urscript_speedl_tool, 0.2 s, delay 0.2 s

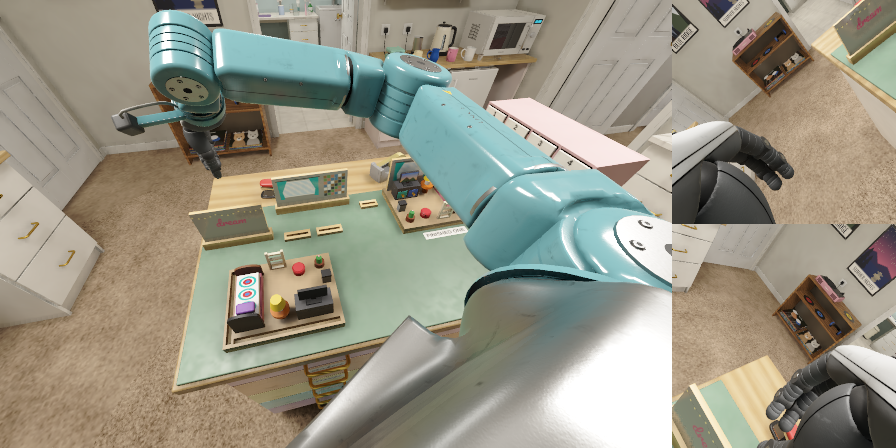R -235 272 403, 0 100 1, -51 -1 86, 18, tips 15 30 124, 24 64 126, 7 63 125. L -459 338 -18, 0 100 1, 37 1 -93, 60, tips 15 -9 125, 24 -84 125, 7 -84 125. Base. Head -42 47. Camera 534, 0 73 68, 100 0 0

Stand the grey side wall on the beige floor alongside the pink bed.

speedl(in_tool([0.031, 0.046, 0.158, 0.02, 0.00, 0.55]), a=5) # right
rq_move(208) # right
set_thumb([0.000, 0.000, 0.000]) # right
set_index([0.000, 0.000, 0.000]) # right
set_middle([0.000, 0.000, 0.000]) # right
speedl(in_tool([0.000, 0.000, 0.000, 0.00, 0.00, 0.00]), a=5) # left
rq_move(97) # left
set_thumb([0.000, 0.000, 0.000]) # left
set_index([0.000, 0.000, 0.000]) # left
set_middle([0.000, 0.000, 0.000]) # left
set_base([0.000, 0.000, 0.00])
set_head([0.00, 0.00])
